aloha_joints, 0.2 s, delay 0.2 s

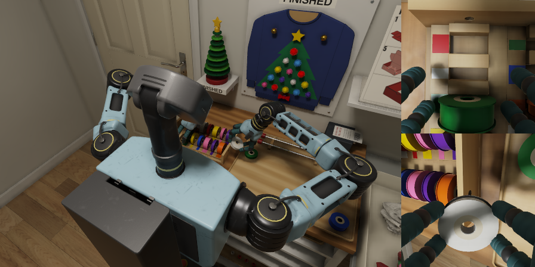R joints 86 37 -84 102 -78 67 -30, 463 -7 117, -2 51 -86, 2 -86 -51, 41, tips 19 -29 130, 19 29 131, -19 30 131, -19 -29 131. L joints 110 41 -123 105 -90 88 62, 461 257 54, -2 38 -92, 100 4 0, 77, tips 19 47 131, 19 -47 131, -19 -41 131, -19 41 132. Torso joints 637. Base. Camera -216 -259 802, 63 40 -66, 51 -86 -4
[1.924, 0.710, -2.143, 1.824, -1.579, 1.530, 1.079, 0.69, 0.019, 0.047, 0.131, 0.019, -0.047, 0.131, -0.019, -0.041, 0.131, -0.019, 0.041, 0.132, 1.494, 0.651, -1.471, 1.774, -1.363, 1.165, -0.526, 0.37, 0.019, -0.029, 0.130, 0.019, 0.029, 0.131, -0.019, 0.030, 0.131, -0.019, -0.029, 0.131, 0.637, 0.000, 0.000, 0.000]

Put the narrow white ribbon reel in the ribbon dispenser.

[1.978, 0.744, -2.106, 1.840, -1.530, 1.574, 1.045, 0.70, 0.019, 0.047, 0.131, 0.019, -0.047, 0.131, -0.019, -0.047, 0.131, -0.019, 0.047, 0.132, 1.384, 0.543, -1.407, 1.711, -1.339, 0.958, -0.551, 0.24, 0.018, -0.016, 0.127, 0.019, 0.009, 0.125, -0.019, 0.009, 0.125, -0.019, -0.008, 0.125, 0.637, 0.000, 0.000, 0.000]
